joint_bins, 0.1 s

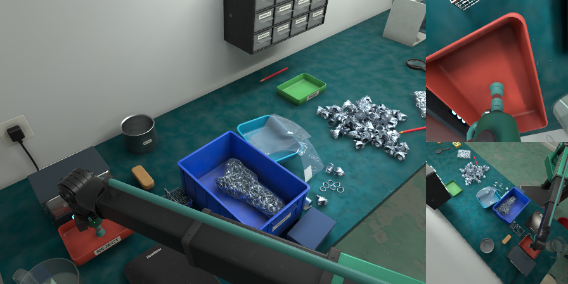R joints -68 83 204 204 0 -83 -57, 384 814 23, 0 0 -100, -82 -57 0, 0. Torso joints 579. Camera -62 425 798, 73 12 -68, 13 -99 -4

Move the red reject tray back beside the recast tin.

128 132 127 127 128 124 128 0 128
